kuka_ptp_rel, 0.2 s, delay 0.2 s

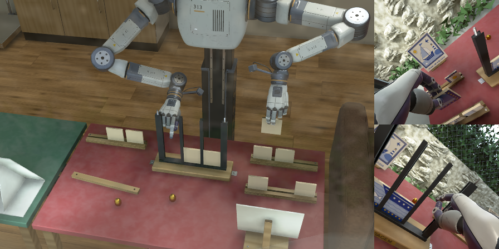R joints 54 37 -112 122 -25 -92 108, 449 -97 131, 50 0 -87, 87 0 50, 0, tips 33 78 95, 28 110 122, 5 41 64, -10 37 59, -22 37 54. L joints 90 80 -109 137 39 -62 71, 431 294 245, 1 3 -100, -100 0 -1, 3, tips 15 -39 125, 24 -57 125, 7 -57 126, -10 -43 56, -22 -41 51. Torso joints 823. Base. Camera 1880 337 1419, -74 -19 -64, -22 97 -4

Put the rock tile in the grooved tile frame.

R: PTP_REL {A1 0.07, A2 0.05, A3 -0.01, A4 0.10, A5 0.04, A6 -0.02, A7 -0.01}
L: PTP_REL {A1 2.45, A2 -9.78, A3 1.79, A4 -0.51, A5 3.91, A6 -7.08, A7 5.54}
L: GRIP(0.0)
